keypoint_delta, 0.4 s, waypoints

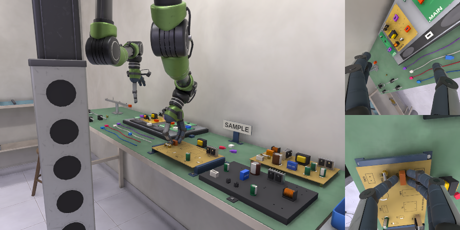R 12 295 936, 3 100 4, 78 -5 63, 17, tips 0 -18 145, 12 17 147, -12 17 147. L -185 120 1264, 9 84 54, -14 54 -83, 126, tips 0 75 145, 12 -74 147, -12 -74 147. Base. Camera 342, 0 19 98, 100 -1 0

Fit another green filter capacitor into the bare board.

R501486496497501499504500505t500500500i500500500m500499500 B500500500
